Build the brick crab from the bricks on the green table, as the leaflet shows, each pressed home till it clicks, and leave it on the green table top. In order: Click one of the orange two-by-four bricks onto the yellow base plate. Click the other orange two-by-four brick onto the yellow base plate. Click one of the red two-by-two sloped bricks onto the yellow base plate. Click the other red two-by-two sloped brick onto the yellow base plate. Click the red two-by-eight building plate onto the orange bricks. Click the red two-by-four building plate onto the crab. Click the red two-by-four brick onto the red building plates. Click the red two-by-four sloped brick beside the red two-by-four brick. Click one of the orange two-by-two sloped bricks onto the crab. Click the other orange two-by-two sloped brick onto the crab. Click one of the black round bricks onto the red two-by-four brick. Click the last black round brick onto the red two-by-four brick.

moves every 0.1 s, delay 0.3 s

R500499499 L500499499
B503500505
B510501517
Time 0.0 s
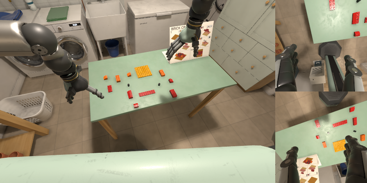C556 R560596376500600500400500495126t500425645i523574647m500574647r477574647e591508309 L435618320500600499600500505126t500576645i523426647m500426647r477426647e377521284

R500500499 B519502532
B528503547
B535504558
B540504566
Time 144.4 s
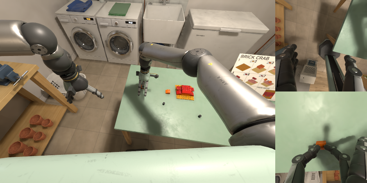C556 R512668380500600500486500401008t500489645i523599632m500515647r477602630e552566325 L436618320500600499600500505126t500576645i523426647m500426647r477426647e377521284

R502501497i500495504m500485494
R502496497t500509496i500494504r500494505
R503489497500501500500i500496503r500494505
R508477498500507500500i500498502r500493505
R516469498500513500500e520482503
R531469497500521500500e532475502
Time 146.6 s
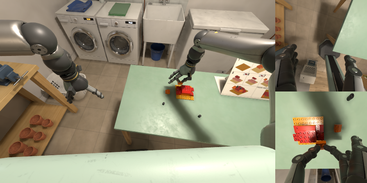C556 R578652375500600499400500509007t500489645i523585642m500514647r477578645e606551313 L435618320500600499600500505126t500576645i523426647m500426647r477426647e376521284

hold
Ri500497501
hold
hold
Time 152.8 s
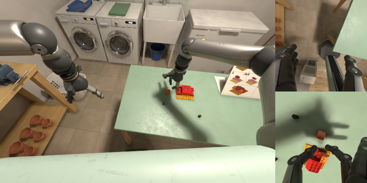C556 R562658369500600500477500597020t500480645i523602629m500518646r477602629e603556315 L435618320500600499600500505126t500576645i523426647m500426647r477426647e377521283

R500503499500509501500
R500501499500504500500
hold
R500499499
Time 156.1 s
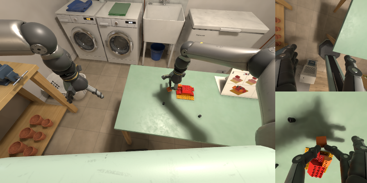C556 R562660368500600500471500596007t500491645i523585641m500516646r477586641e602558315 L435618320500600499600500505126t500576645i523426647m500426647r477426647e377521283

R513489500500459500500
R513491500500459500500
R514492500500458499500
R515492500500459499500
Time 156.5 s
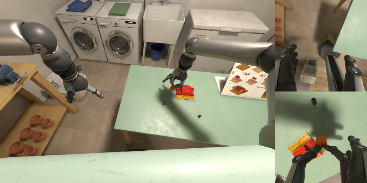C556 R567655369500600500420500560007t500491645i523579645m500516646r477579644e605552314 L435618320500600499600500505126t500576645i523426647m500426647r477426647e377521283

R516493500500458500500e500488499
R516494500500459500500e500486499
R516494500500459500500e502490498
R516495500500459500500e503498498
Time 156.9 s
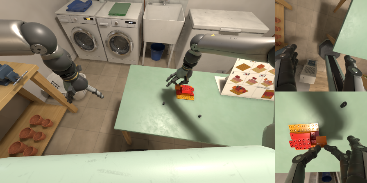C556 R573651369500600499400500502007t500491645i523578645m500516646r477579645e607547313 L435618320500600499600500505126t500576645i523426647m500426647r477426647e377521283

R516496500501459499500e504499497
R516496500501458499500e504500497
R517496500500458499500e503501498
R517497501500458500500e503501498
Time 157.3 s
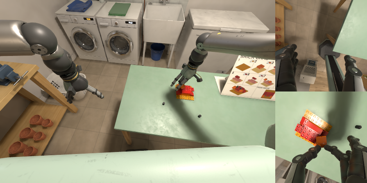C556 R580650370500600499417499444007t500491645i523578645m500516646r477579645e608543311 L435618320500600499600500505126t500576645i523426647m500426647r477426647e377521284

R516498501500458500500e503502498
R516498500500458500500e503504498
R516498500500459500500e503502498
R516499500501459500500e504503497
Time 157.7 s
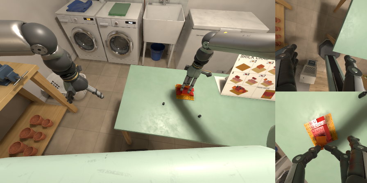C556 R588649371500600500467500406007t500491645i523578645m500516646r477579645e611542309 L435618320500600499600500505126t500576645i523426647m500426647r477426647e377521284

R516499501501458499500e503503498
R517499500500458499500e502501499
R516500500500458500500e502502499
R515502500500458500500e502503499
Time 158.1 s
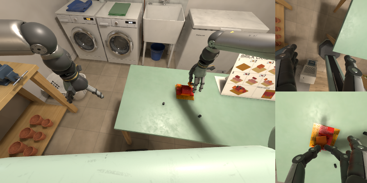C556 R595648371500600500528500404007t500491645i523578645m500516646r477579645e614543307 L435618320500600499600500505126t500576645i523426647m500426647r477426647e377521283

R514504500500458500500e501506500
R512505500501459500500
R507506499501466500500
R502506499500473499500e497506504
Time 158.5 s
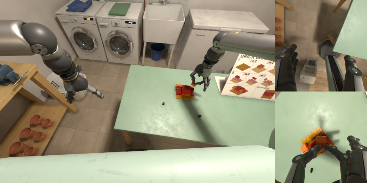C556 R602649372500600500580500440007t500491645i523578645m500516646r477579645e615544306 L435618320500600499600500505126t500576645i523426647m500426647r477426647e377521283

R500504499500482499500e498508503
R500503499500490500500
hold
hold
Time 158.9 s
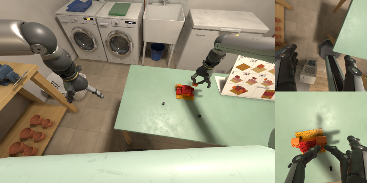C556 R604652372500600500598500482007t500491645i523578645m500516646r477579645e615546306 L435618320500600499600500505126t500576645i523426647m500426647r477426647e376521283

hold
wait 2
R497501498
R495503498500499500500
R496506499
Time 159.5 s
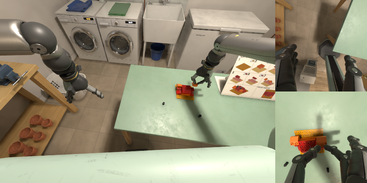C556 R604652372500600500599500488007t500491645i523578645m500516646r477579645e615546306 L435618320500600499600500505126t500576645i523426647m500426647r477426647e377521283

R499508499
R499508499
R499507499
R499505499
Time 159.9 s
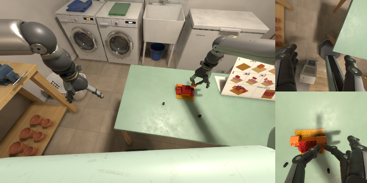C556 R603655372500600500599500489007t500491645i523578645m500516646r477579645e615547307 L435618320500600499600500505126t500576645i523426647m500426647r477426647e377521283

R499503499
R499501499
R499500499
hold
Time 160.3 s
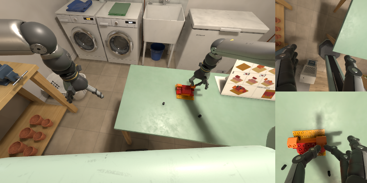C556 R603658372500600500599500489007t500491645i523578645m500516646r477579645e614549307 L435618320500600499600500505126t500576645i523426647m500426647r477426647e376521283

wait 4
R499500499
hold
R499501499
R500501499
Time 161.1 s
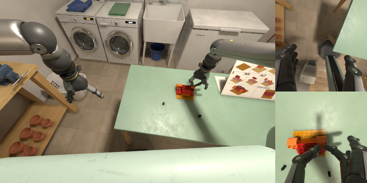C556 R603658372500600500599500489007t500491645i523578645m500516646r477579645e614549307 L435618320500600499600500505126t500576645i523426647m500426647r477426647e377521283

R500503498
R500504498
R500505498
R500506498499500500500
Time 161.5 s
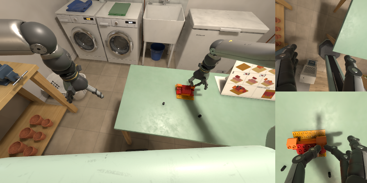C556 R603659372500600500599500489007t500491644i523578645m500516646r477579645e614550308 L435618320500600499600500505126t500576645i523426647m500426647r477426647e377521283

hold
hold
R500504499
hold
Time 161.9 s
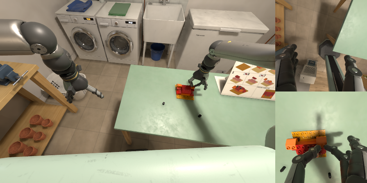C556 R603660373500600500599500488007t500491644i523578645m500516646r477579645e613550309 L435618320500600499600500505126t500576645i523426647m500426647r477426647e377521284

Rt500508497r500499500
R500501499t500504498i500506497m500490497r500505497
R500498498t500497499i500516491m500495499r500516491
R500496498t500493500i500517490m500499500r500518489
R500495498t500492501i500513491m500500501
Rt500494501i500512491r500512491
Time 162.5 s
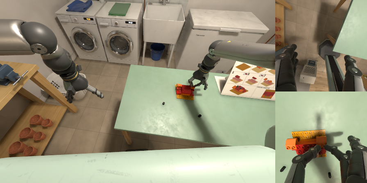C556 R603660373500600500599500489007t500490645i523581644m500516646r477581643e613550309 L435618320500600499600500505126t500576645i523426647m500426647r477426647e377521284

Rr500508494
Rt500499500i500506495
R499499500
R499498500
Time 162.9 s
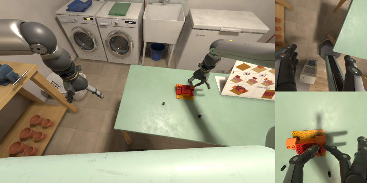C556 R603659372500600500599500489014t500483645i523599632m500515647r477600632e613550308 L435618320500600499600500505126t500576645i523426647m500426647r477426647e377521283

R500494499i500503497
R500489496500501500500t500499500i500503498m500501500
R500487485500503500500t500495500m500505500
R500488471500506499500t500494500m500506500
